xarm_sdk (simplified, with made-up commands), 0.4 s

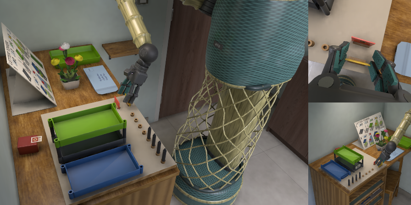R 637 -92 69, 44 -3 -90, -8 -100 0, 59. Base. Camera 1110 805 838, -46 -64 -62, -85 52 8
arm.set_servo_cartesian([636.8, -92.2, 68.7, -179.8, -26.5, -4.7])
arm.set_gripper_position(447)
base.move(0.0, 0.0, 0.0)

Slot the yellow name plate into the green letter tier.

arm.set_servo_cartesian([653.1, -69.4, 117.1, -179.8, -26.5, -4.7])
arm.set_gripper_position(389)
base.move(0.2, 0.0, 0.0)
